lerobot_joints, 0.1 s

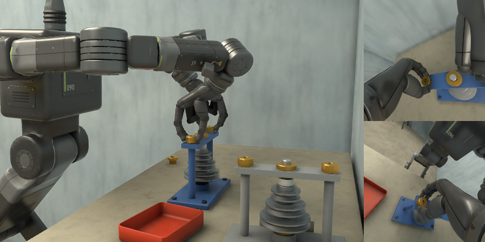R joints 95 15 -95 62 127 -107 -119, 460 -77 976, -1 1 -100, -99 17 1, 23, tips 16 26 124, 24 64 125, 6 64 125, -10 42 57, -22 42 51. L joints 103 26 -101 115 61 -93 112, 461 78 977, 1 0 -100, -93 -38 0, 24, tips 15 -27 124, 24 -66 126, 6 -67 125, -10 -43 56, -22 -42 51. Torso joints 292. Base. Camera 781 -1010 1168, -34 93 -15, 94 35 -1
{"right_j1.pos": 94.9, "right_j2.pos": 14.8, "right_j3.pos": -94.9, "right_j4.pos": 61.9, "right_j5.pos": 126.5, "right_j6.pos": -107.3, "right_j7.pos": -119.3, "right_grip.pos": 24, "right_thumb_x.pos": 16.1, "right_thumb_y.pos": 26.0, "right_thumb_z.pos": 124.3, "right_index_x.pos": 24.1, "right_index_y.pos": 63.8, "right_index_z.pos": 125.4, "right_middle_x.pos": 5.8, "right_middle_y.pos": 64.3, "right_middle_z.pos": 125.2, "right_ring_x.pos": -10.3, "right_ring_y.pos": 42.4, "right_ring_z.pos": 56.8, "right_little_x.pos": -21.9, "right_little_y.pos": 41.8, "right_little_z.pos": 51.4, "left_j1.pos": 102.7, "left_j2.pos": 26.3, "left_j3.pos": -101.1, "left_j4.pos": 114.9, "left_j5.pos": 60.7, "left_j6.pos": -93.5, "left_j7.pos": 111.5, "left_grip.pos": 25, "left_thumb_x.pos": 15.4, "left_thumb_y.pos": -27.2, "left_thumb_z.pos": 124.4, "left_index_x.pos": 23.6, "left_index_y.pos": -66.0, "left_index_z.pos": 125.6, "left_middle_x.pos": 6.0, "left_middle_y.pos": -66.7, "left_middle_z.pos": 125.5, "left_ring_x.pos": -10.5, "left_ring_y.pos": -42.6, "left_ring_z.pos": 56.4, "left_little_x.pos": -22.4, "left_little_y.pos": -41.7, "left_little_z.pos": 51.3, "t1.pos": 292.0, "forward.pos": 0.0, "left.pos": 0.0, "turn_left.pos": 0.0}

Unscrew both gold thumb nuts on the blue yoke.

{"right_j1.pos": 95.1, "right_j2.pos": 18.3, "right_j3.pos": -95.0, "right_j4.pos": 65.2, "right_j5.pos": 129.0, "right_j6.pos": -101.1, "right_j7.pos": -109.6, "right_grip.pos": 27, "right_thumb_x.pos": 16.1, "right_thumb_y.pos": 24.0, "right_thumb_z.pos": 124.3, "right_index_x.pos": 23.9, "right_index_y.pos": 64.5, "right_index_z.pos": 125.2, "right_middle_x.pos": 5.8, "right_middle_y.pos": 66.3, "right_middle_z.pos": 125.2, "right_ring_x.pos": -10.3, "right_ring_y.pos": 42.4, "right_ring_z.pos": 57.9, "right_little_x.pos": -22.1, "right_little_y.pos": 40.8, "right_little_z.pos": 52.3, "left_j1.pos": 103.0, "left_j2.pos": 30.2, "left_j3.pos": -101.4, "left_j4.pos": 117.5, "left_j5.pos": 58.3, "left_j6.pos": -86.2, "left_j7.pos": 101.3, "left_grip.pos": 25, "left_thumb_x.pos": 15.4, "left_thumb_y.pos": -26.2, "left_thumb_z.pos": 124.4, "left_index_x.pos": 23.6, "left_index_y.pos": -65.9, "left_index_z.pos": 124.6, "left_middle_x.pos": 6.0, "left_middle_y.pos": -66.7, "left_middle_z.pos": 124.5, "left_ring_x.pos": -10.5, "left_ring_y.pos": -42.7, "left_ring_z.pos": 54.8, "left_little_x.pos": -22.2, "left_little_y.pos": -41.7, "left_little_z.pos": 49.8, "t1.pos": 291.9, "forward.pos": 0.0, "left.pos": 0.0, "turn_left.pos": 0.0}
